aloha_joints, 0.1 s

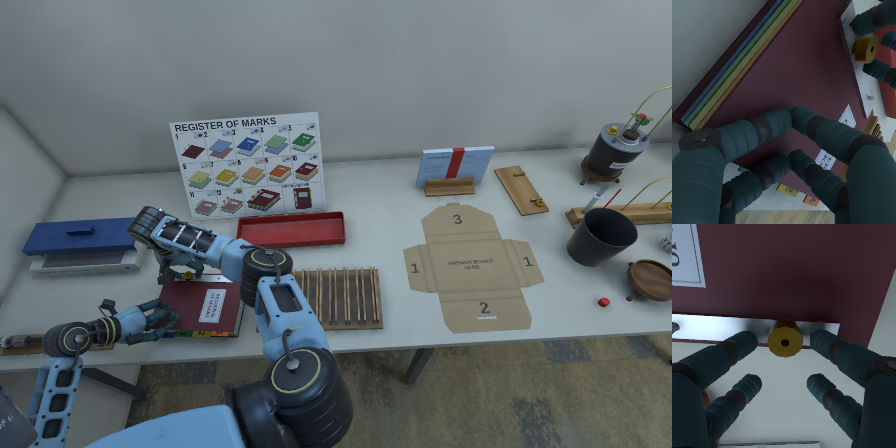R joints 62 10 -64 55 51 -88 -23, 586 -97 69, 7 -5 -100, 47 88 -1, 35, tips 18 -26 131, 19 26 131, -19 25 131, -19 -25 131. L joints 16 10 -28 93 -133 72 -46, 485 -12 55, 20 -66 -73, 20 -70 69, 0, tips 19 10 131, 19 -3 126, -19 -2 126, -19 10 131. Torso joints 739. Base. Camera -30 -237 909, 52 -26 -81, -48 -87 -3
[0.284, 0.169, -0.481, 1.629, -2.328, 1.254, -0.809, 0.00, 0.019, 0.010, 0.131, 0.019, -0.003, 0.126, -0.019, -0.002, 0.126, -0.019, 0.010, 0.131, 1.074, 0.172, -1.110, 0.958, 0.886, -1.530, -0.408, 0.32, 0.018, -0.026, 0.131, 0.019, 0.026, 0.131, -0.019, 0.025, 0.131, -0.019, -0.025, 0.131, 0.739, 0.000, 0.000, 0.000]

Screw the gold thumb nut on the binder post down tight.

[0.281, 0.166, -0.480, 1.609, -2.320, 1.242, -0.824, 0.00, 0.019, 0.007, 0.130, 0.019, -0.009, 0.129, -0.019, -0.008, 0.129, -0.019, 0.007, 0.129, 1.099, 0.184, -1.161, 0.955, 0.970, -1.467, -1.053, 0.32, 0.018, -0.026, 0.131, 0.019, 0.025, 0.131, -0.019, 0.026, 0.131, -0.019, -0.025, 0.131, 0.738, 0.000, 0.000, 0.000]
